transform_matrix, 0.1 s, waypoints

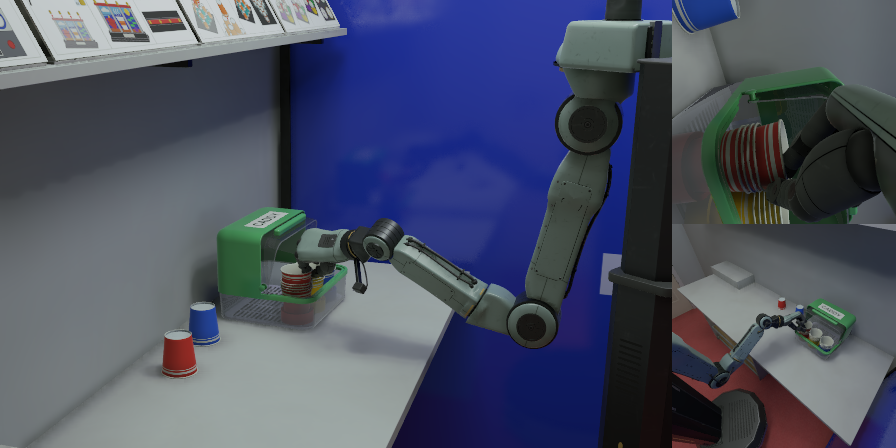R 644 210 124, 66 -37 -66, 69 65 32, 0, tips 19 47 148, 23 61 150, 8 54 76, -14 52 67. Base. Camera -827 1387 742, 74 -63 -26, -65 -76 1
matrix: -0.312 0.687 0.656 0.644 0.664 0.652 -0.366 0.210 -0.679 0.322 -0.660 0.124; gripper: 0.000; thumb: 0.019 0.047 0.148; index: 0.023 0.061 0.150; middle: 0.008 0.054 0.076; ring: -0.014 0.052 0.067
base: 0.000 0.000 0.000

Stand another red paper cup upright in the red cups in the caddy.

matrix: -0.308 0.684 0.661 0.643 0.669 0.650 -0.361 0.209 -0.677 0.331 -0.658 0.119; thumb: 0.022 0.058 0.145; index: 0.024 0.051 0.147; middle: 0.008 0.053 0.077; ring: -0.013 0.051 0.068
